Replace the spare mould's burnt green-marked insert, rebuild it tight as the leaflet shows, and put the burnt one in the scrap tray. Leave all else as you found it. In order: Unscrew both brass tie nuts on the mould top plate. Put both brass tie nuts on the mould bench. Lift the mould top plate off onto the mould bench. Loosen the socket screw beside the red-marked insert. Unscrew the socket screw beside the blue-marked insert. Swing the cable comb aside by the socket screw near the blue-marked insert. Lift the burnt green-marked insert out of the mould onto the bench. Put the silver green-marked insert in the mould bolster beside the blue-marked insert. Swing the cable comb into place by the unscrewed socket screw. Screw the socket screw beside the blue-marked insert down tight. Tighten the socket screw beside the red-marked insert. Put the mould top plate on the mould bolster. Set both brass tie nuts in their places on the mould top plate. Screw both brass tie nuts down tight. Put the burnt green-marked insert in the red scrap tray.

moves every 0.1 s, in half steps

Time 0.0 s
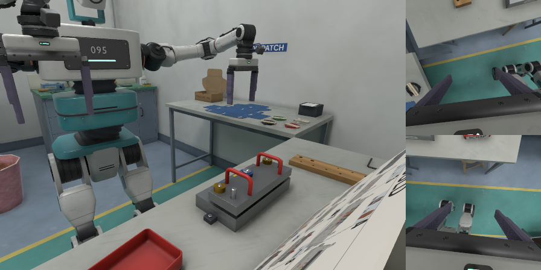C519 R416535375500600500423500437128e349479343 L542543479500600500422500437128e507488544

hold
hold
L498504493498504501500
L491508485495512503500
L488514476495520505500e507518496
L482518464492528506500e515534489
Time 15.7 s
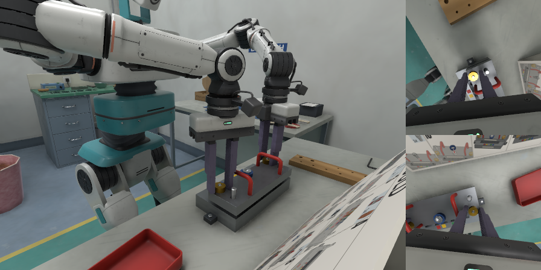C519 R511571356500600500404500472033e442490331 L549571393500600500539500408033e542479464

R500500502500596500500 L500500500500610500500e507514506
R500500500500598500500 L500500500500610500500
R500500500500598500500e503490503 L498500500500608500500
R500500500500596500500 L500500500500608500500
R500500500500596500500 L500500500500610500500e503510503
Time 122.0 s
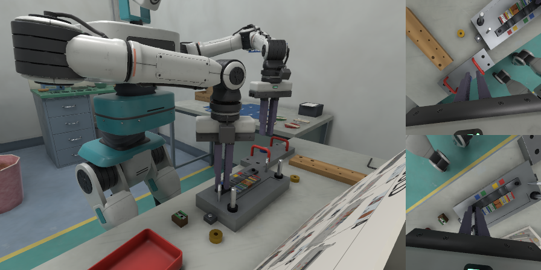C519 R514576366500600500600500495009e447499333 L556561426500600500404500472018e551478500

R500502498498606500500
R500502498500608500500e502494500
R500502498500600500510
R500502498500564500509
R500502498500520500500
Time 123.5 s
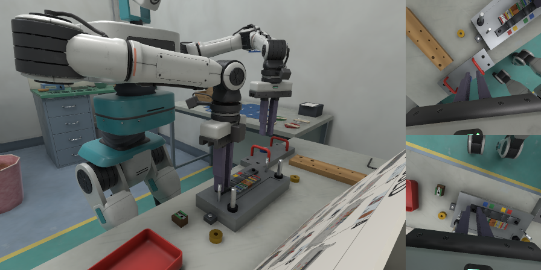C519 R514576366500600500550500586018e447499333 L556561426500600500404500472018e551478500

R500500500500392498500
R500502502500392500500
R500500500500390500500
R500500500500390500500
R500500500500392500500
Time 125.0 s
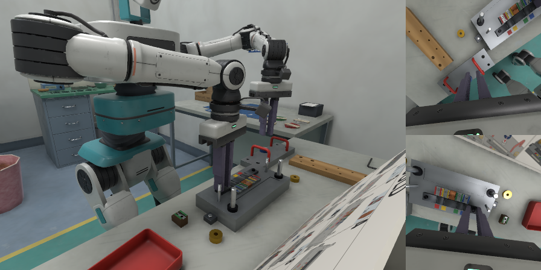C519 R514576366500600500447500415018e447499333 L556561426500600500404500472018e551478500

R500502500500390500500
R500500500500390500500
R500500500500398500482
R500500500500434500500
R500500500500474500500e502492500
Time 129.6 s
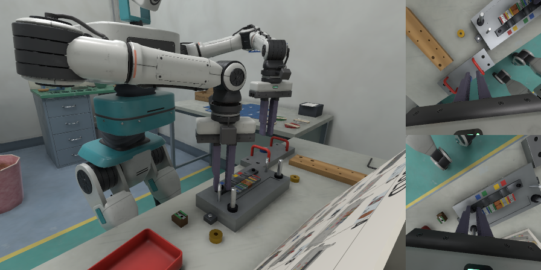C519 R514577366500600500598500521017e447500333 L556561426500600500404500472018e551478500

R500500500500390498500
R500500500500392500500e500494500
R500500500498392500500
R502500500498390500500
R500502500500390500500
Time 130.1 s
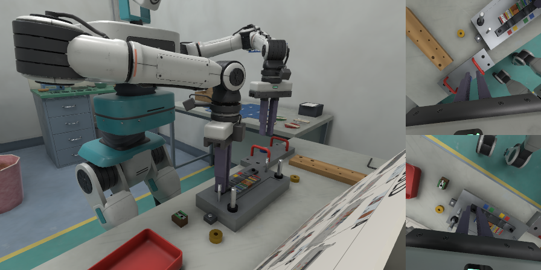C519 R514577366500600499532501595017e447499333 L556561426500600500404500472018e551478500

R500500500502392500500
R500500500500392500500
R500500500500390500500
R500500500500390500500e502492500
R500498500500392500500
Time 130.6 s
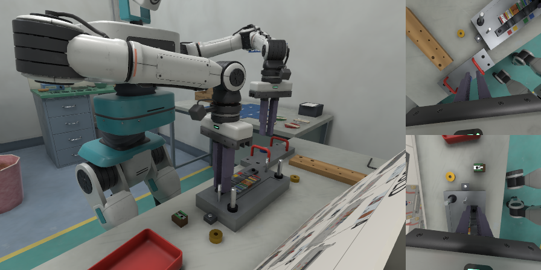C519 R514577366500600500435500576017e447499333 L556561426500600500404500472018e551478500

R500498500500390500500
R500500502500390500500
R500502500500392500500
R500502500500392500500
R500500500500390500500
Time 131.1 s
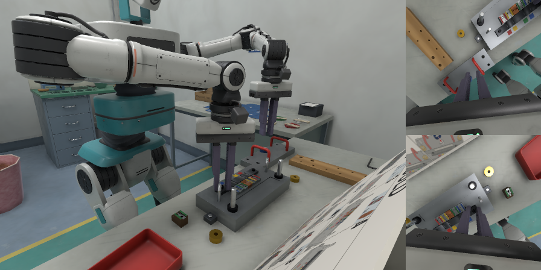C519 R514577366500600500402500482017e447499333 L556561426500600500404500472018e551478500

R500500500500390500500
R498500500500392500500
R500500498500392500500e502492500
R500500500500390500500
R500500500500390500500
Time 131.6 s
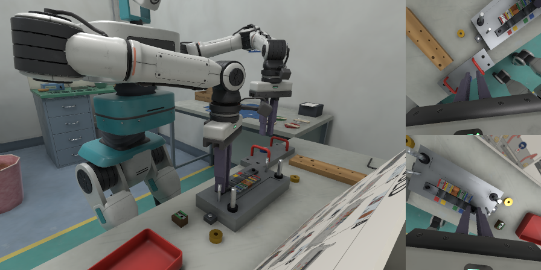C519 R514577366500600500466500406017e447499333 L556561426500600500404500472018e551478500

R500500500500392500500
R500500500500398500483
R500500500500434500500
R500500500500474500500
R500500498498494500500
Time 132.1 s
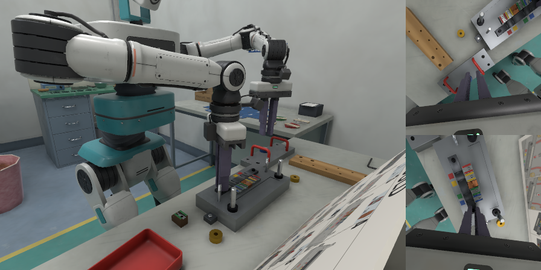C519 R514577366500600501526501404009e447499333 L556561426500600500404500472018e551478500

hold
hold
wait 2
R500500498500546500500
R500500498500592500500
R500500498500608500500
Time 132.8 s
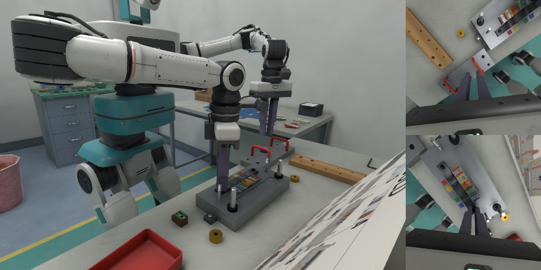C519 R514577366500600500493500400009e447499333 L556561426500600500404500472018e551478500

R500500498500610500500e502494500
R500500498500610500500
R500500498500610500500
R500500498500610502500
R500500498500610502500
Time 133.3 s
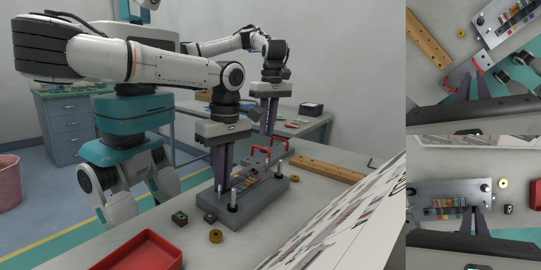C519 R514577366500600500411500455009e447499333 L556561426500600500404500472018e551478500

R500500498500610500500
R500498498500610500500
R500498498500610500500
R500498498498610500500e502492500
R500498498498610500500
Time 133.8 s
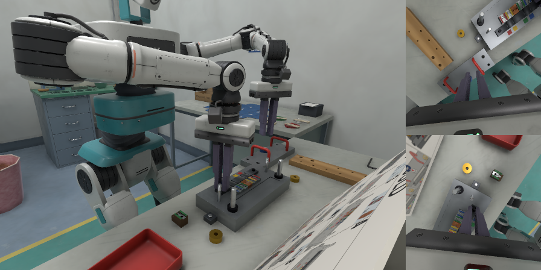C519 R514577366500600500416500554009e447499333 L556561426500600500404500472018e551478500

R500498498500610500500
R500498498500610500500
R500498498500610500500
R500498498500608500500
R500498498500608500500
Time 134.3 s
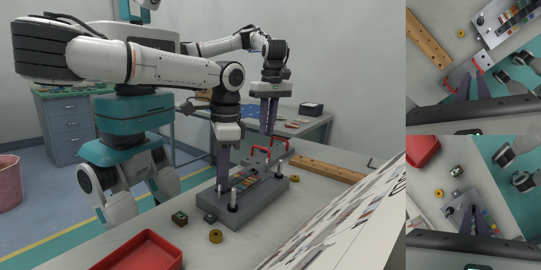C519 R514577366500600500504500600009e447500333 L556561426500600500404500472018e551478500

R500498498500610500500e502492500
R500498498500610502500
R500498498500608502500
R500498498500608500500
R500498498498610500500
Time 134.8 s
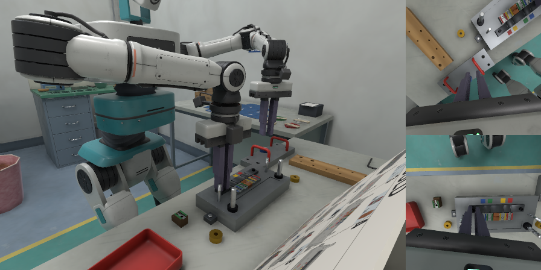C519 R514577367500600501583500556009e447499333 L556561426500600500404500472018e551478500

R500498498498610501500
R500498498500610500500
R500498498500608500500
R500498498500608500500
R500498498500602502510e500496500
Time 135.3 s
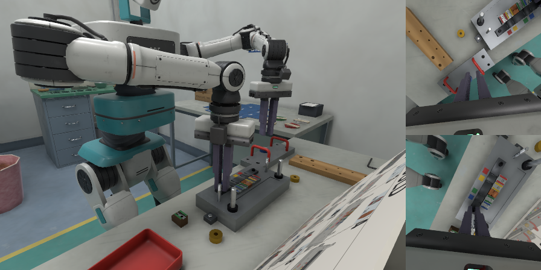C519 R514577367500600500586500448009e447500333 L556561426500600500404500472018e551478500

R500498498500566502509
R500498498500520500500
R500498498500462500500
R500500502500414500500
R500500502500394500500
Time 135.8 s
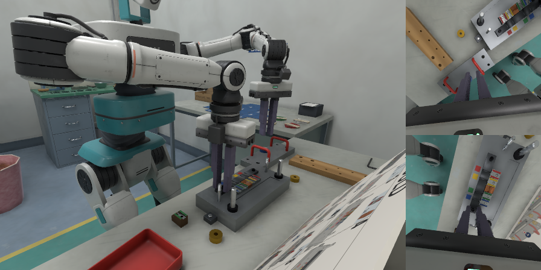C519 R514577366500600500587500451018e447500333 L556561426500600500404500472018e551478500

R500500500500390500500
R500500500500390500500
R500500502500390498500e502492500
R500500500500390498500
R500500498498392500500
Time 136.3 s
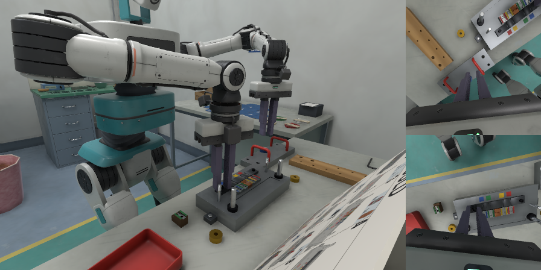C519 R514577366500600500586500550018e447499333 L556561426500600500404500472018e551478500

R500500500500392500500
R500500502500390500500
R500500500500390500500
R500500500500392500500
R500500500500392500500
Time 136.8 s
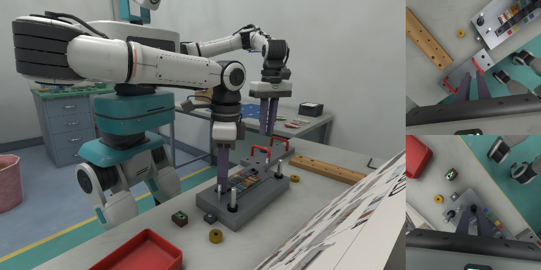C519 R514577366500600500501500600018e447500333 L556561426500600500404500472018e551478500

R500500500500390500500
R500500500500390500500
R500500500500392500500e502492500
R500500500500392500500
R500500500500390500500
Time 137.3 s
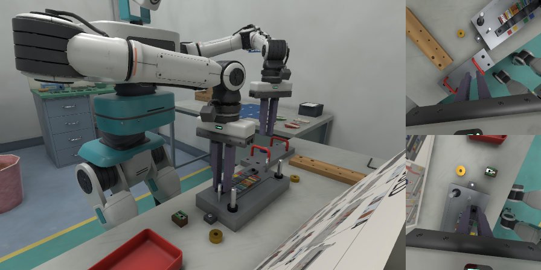C519 R514577366500600499414500552018e447499333 L556561426500600500404500472018e551478500

R500500500502390500500
R500500500500392500500
R500500500500392500500
R500500500500390500500
R500500500500390500500
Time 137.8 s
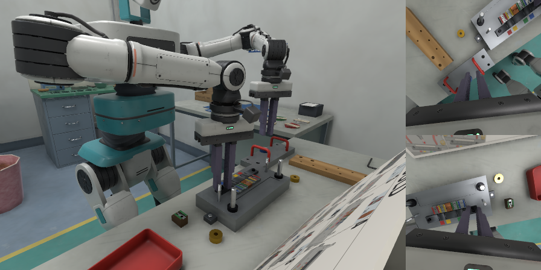C519 R514577366500600500412500452018e447499333 L556561426500600500404500472018e551478500

R500500500500392500500
R500500500500392500500e502492500
R500500500500390500500
R500500500500390500500
R500500500500398500482
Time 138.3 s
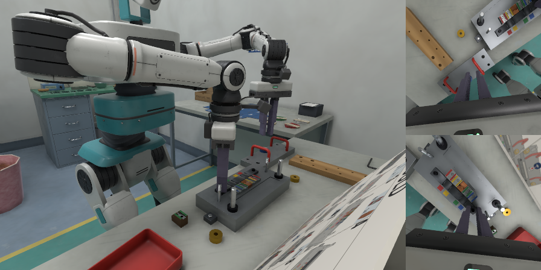C519 R514577366500600500486500401018e447499333 L556561426500600500404500472018e551478500

R500500500500434500500
R500500500500474500500
R500500500500494500500
hold
hold
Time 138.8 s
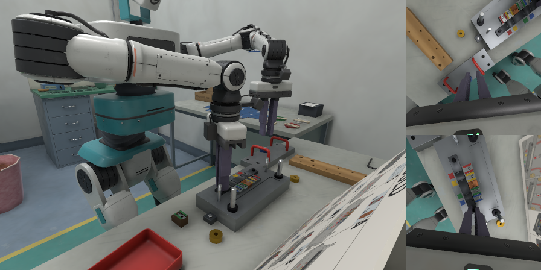C519 R514577367500600501527501404008e447499333 L556561426500600500404500472018e551478500

hold
hold
R500500498498546500500
R500500498498592500500
R500500498500608500500
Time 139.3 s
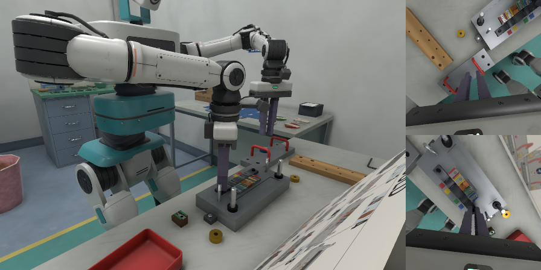C519 R514577366500600500493500400008e447499333 L556561426500600500404500472018e551478500

R500500498500610500500
R500500498500610500500e502494500
R500500498500610500500
R500500498500608500500
R500500498500608500500
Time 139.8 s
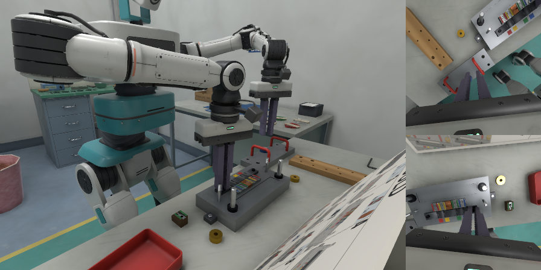C519 R514577366500600500406500465008e447499333 L556561426500600500404500472018e551478500

R500500498500610500500
R500500498500610500500
R500500498500610500500
R500500498500610500500e502494500
R500500498500608500500
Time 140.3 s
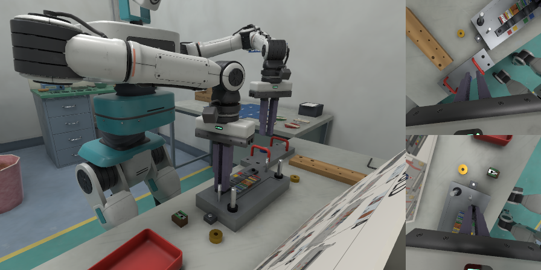C519 R514577366500600500416500555008e447499333 L556561426500600500404500472018e551478500

R500500498500608502500
R500500498500610502500
R500500498500610500500
R500500498498610500500
R500500498498610500500
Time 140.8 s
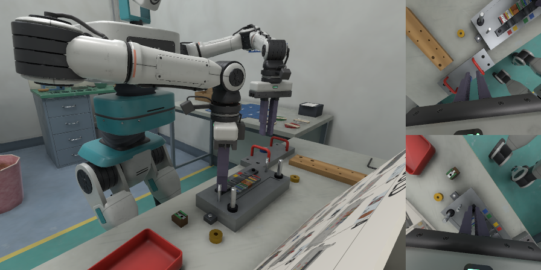C519 R514577367500600500515500599008e447500333 L556561426500600500404500472018e551478500

R500500498500608500500
R500502498500608500500e502494500
R500502498500610500500
R500502498500610500500
R500502498500610502500
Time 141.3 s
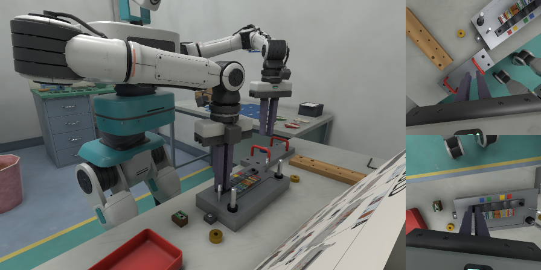C519 R514577367500600501593500537008e447499333 L556561426500600500404500472018e551478500

R500502498500608502500
R500502498498608500500
R500502498498610500500
R500502498500610500500
R500502498500602500510
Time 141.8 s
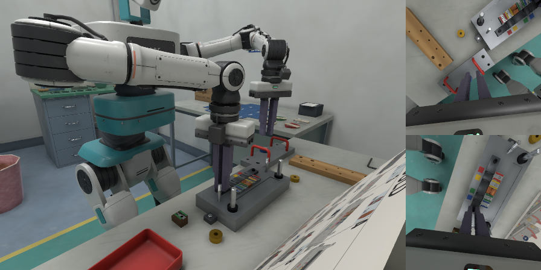C519 R514577367500600500585500448008e447500333 L556561426500600500404500472018e551478500

R500502498500566500500
R500502498500520500500
R500502498500462500500e500494500
R500502498500414500500
R500500502500392500500
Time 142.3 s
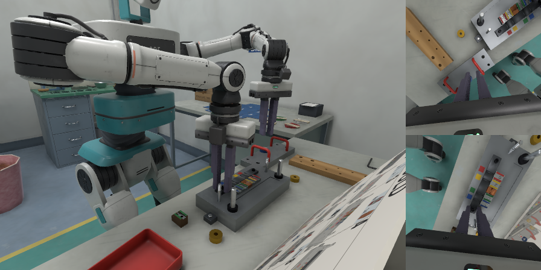C519 R514577366500600500587500450018e447500333 L556561426500600500404500472018e551478500

R500500502500390500500
R500498500500390500500
R500500500500390500500
R500500502500392500500
R500500500500392500500
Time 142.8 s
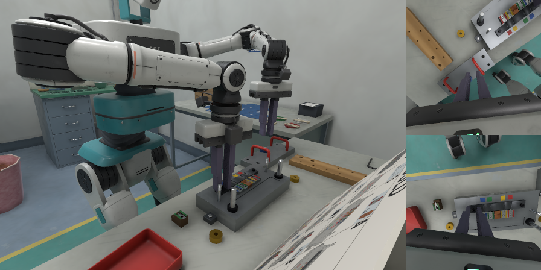C519 R514577366500600500581500558018e447500333 L556561426500600500404500472018e551478500

R500500500500390500500e502490500
R500500500500390498500
R500500500500390498500
R500500500500392500500
R500500500500392500500
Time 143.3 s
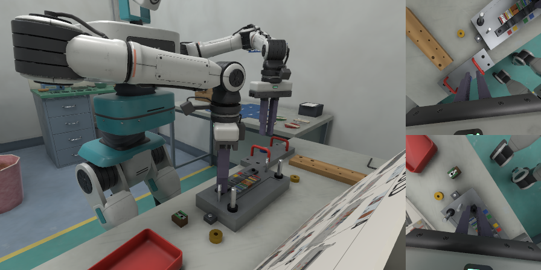C519 R514577366500600500491500600018e447499333 L556561426500600500404500472018e551478500

R500500500500390500500
R500500500500390500500
R500500500500392500500
R500500500500392500500
R500500500500390500500
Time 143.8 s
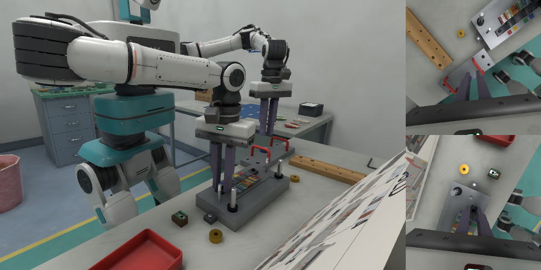C519 R514577366500600500410500543018e447500333 L556561426500600500404500472018e551478500

R500500500500390498500e502492500
R500500500500392498500
R500500500500392500500
R500500500500390500500
R500500500500390500500
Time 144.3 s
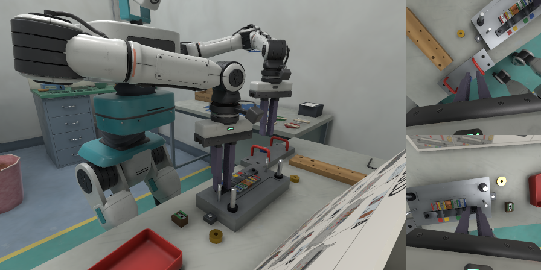C519 R514577366500600500417500444018e447499333 L556561426500600500404500472018e551478500

R500500500500392500500
R500500500500392500500
R500500500498390500500
R500500500498390500500
R500500500500398500482
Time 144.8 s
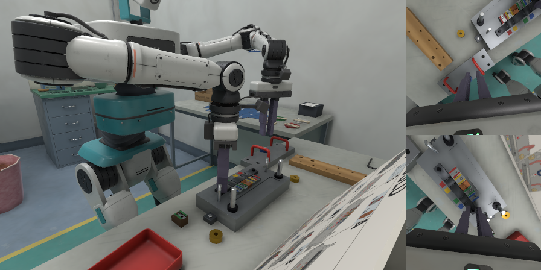C519 R514577366500600500506500400018e447500333 L556561426500600500404500472018e551478500

R500500500500434500500
R500500498500474500500
R500500500500494500500
R500500500
hold
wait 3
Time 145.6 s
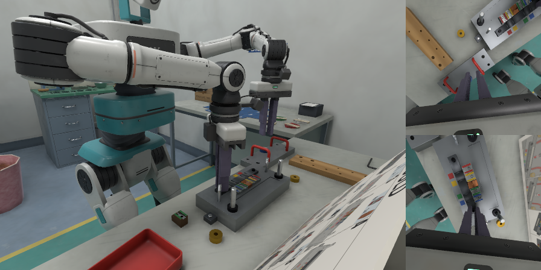C519 R514577366500600500526500404009e447500333 L556561426500600500404500472018e551478500

R500500498500546500500e502492500
R500500498500592500500
R500500498500608500500
R500500498500610500500
R500500498500610502500
